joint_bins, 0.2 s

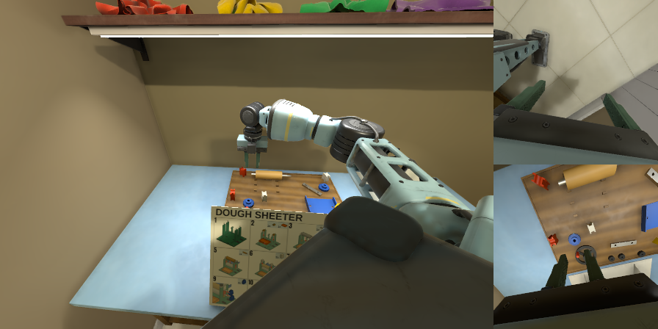R joints 101 49 -88 75 90 -92 67, 547 -377 1042, -1 0 -100, -66 -75 1, 32. L joints -6 16 -26 39 -160 18 -170, 14 323 417, -1 -1 -100, 2 100 -1, 110. Torso joints 502. Base. Camera 109 -49 1442, 66 -46 -59, -56 -83 0

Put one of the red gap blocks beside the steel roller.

128 129 128 129 128 128 128 74 127 128 129 129 126 128 129 255 128 144 136 141
